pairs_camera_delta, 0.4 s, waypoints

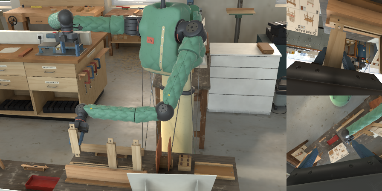R -431 -255 1817, 4 90 44, 82 23 -53, 110. L -394 273 1773, -12 87 -47, 98 3 -18, 48. Base. Camera 1231, -4 -90 -44

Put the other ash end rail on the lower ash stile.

R: position x=+0 y=+0 z=-1 rotation rx=+0.0 ry=+0.0 rz=+0.1 | L: position x=-3 y=+2 z=-1 rotation rx=-0.1 ry=-0.4 rz=+0.4 grip=-10 | base forward=+0 left=+0 turn_left=+0.0
